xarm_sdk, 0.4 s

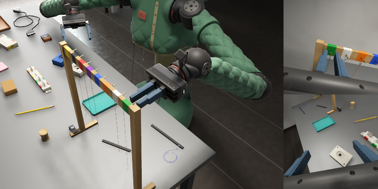R 586 -102 956, 45 68 -58, 85 -53 4, 110. L 921 586 1181, 97 -20 -11, -20 -98 0, 18. Camera 1305 927 1658, -57 -48 -66, -64 77 -1
right.set_servo_cartesian([586.1, -101.7, 956.1, 176.2, -54.8, 60.9])
right.set_gripper_position(850)
left.set_servo_cartesian([920.6, 586.3, 1181.3, 179.4, -83.5, -11.0])
left.set_gripper_position(139)

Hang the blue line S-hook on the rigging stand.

right.set_servo_cartesian([586.5, -101.4, 955.8, 176.3, -54.7, 60.9])
left.set_servo_cartesian([907.1, 590.2, 1181.5, 193.7, -82.6, -25.4])
